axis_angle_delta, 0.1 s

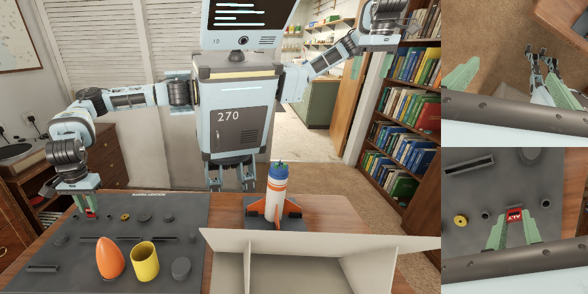R 325 -588 58, 0 0 -100, -24 -97 0, 25. L 317 392 421, 0 0 -100, 0 -100 0, 110. Base. Camera 910 -275 521, -87 20 -45, 23 97 -2

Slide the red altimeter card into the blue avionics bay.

right position: 0.0 0.0 1.2; gripper: 1.7
left position: 0.0 0.0 0.0
base: 0.0 0.0 0.0
